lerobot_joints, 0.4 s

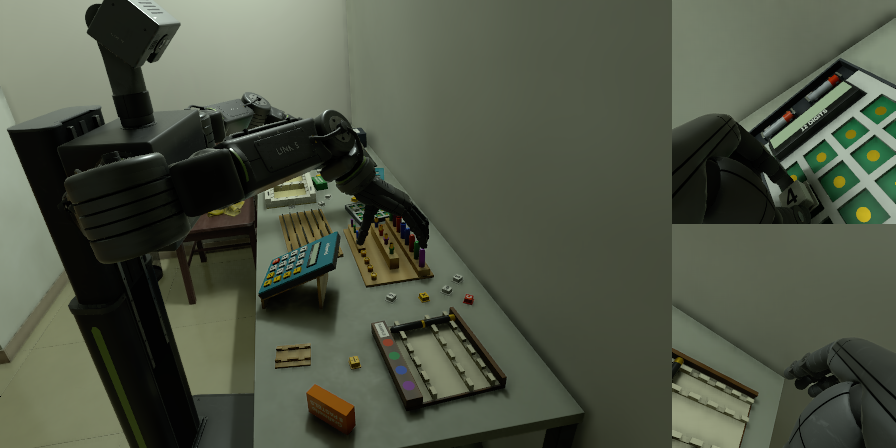R joints 121 54 -111 116 74 -68 65, 527 -200 291, 0 0 -100, 100 0 0, 81, tips 13 -10 103, 18 89 104, 3 90 105, -11 90 102, -24 88 86. L joints 90 78 -124 77 87 -19 27, 506 551 35, 4 -10 -99, -95 -31 -1, 6, tips 13 -27 104, 13 -53 106, 6 -37 56, -8 -35 50, -18 -34 45. Torso joints 703. Base. Camera 478 -826 640, -6 89 -45, 100 3 -7
{"right_j1.pos": 120.6, "right_j2.pos": 54.5, "right_j3.pos": -110.9, "right_j4.pos": 115.6, "right_j5.pos": 74.5, "right_j6.pos": -68.4, "right_j7.pos": 64.9, "right_grip.pos": 100, "right_thumb_x.pos": 12.6, "right_thumb_y.pos": -10.4, "right_thumb_z.pos": 103.3, "right_index_x.pos": 17.7, "right_index_y.pos": 89.0, "right_index_z.pos": 104.3, "right_middle_x.pos": 3.3, "right_middle_y.pos": 89.6, "right_middle_z.pos": 105.3, "right_ring_x.pos": -10.5, "right_ring_y.pos": 89.9, "right_ring_z.pos": 102.2, "right_little_x.pos": -23.7, "right_little_y.pos": 87.8, "right_little_z.pos": 85.8, "left_j1.pos": 89.5, "left_j2.pos": 78.1, "left_j3.pos": -123.8, "left_j4.pos": 77.0, "left_j5.pos": 86.7, "left_j6.pos": -19.3, "left_j7.pos": 26.7, "left_grip.pos": 7, "left_thumb_x.pos": 13.2, "left_thumb_y.pos": -27.1, "left_thumb_z.pos": 104.4, "left_index_x.pos": 12.6, "left_index_y.pos": -53.4, "left_index_z.pos": 105.7, "left_middle_x.pos": 5.7, "left_middle_y.pos": -37.4, "left_middle_z.pos": 55.8, "left_ring_x.pos": -8.3, "left_ring_y.pos": -34.9, "left_ring_z.pos": 49.8, "left_little_x.pos": -18.2, "left_little_y.pos": -34.3, "left_little_z.pos": 45.1, "t1.pos": 703.3, "forward.pos": 0.0, "left.pos": 0.0, "turn_left.pos": 0.0}

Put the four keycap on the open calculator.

{"right_j1.pos": 120.6, "right_j2.pos": 54.4, "right_j3.pos": -110.9, "right_j4.pos": 115.6, "right_j5.pos": 74.4, "right_j6.pos": -68.4, "right_j7.pos": 64.9, "right_grip.pos": 100, "right_thumb_x.pos": 12.5, "right_thumb_y.pos": -10.3, "right_thumb_z.pos": 103.3, "right_index_x.pos": 17.8, "right_index_y.pos": 89.0, "right_index_z.pos": 104.3, "right_middle_x.pos": 3.3, "right_middle_y.pos": 89.6, "right_middle_z.pos": 105.3, "right_ring_x.pos": -10.6, "right_ring_y.pos": 89.9, "right_ring_z.pos": 102.2, "right_little_x.pos": -23.7, "right_little_y.pos": 87.8, "right_little_z.pos": 85.8, "left_j1.pos": 87.9, "left_j2.pos": 77.3, "left_j3.pos": -123.8, "left_j4.pos": 75.6, "left_j5.pos": 88.8, "left_j6.pos": -17.7, "left_j7.pos": 25.0, "left_grip.pos": 10, "left_thumb_x.pos": 13.4, "left_thumb_y.pos": -25.0, "left_thumb_z.pos": 104.5, "left_index_x.pos": 12.6, "left_index_y.pos": -54.7, "left_index_z.pos": 105.9, "left_middle_x.pos": 5.7, "left_middle_y.pos": -37.5, "left_middle_z.pos": 55.8, "left_ring_x.pos": -8.4, "left_ring_y.pos": -35.0, "left_ring_z.pos": 49.6, "left_little_x.pos": -17.9, "left_little_y.pos": -34.3, "left_little_z.pos": 45.0, "t1.pos": 703.3, "forward.pos": 0.0, "left.pos": 0.0, "turn_left.pos": 0.0}
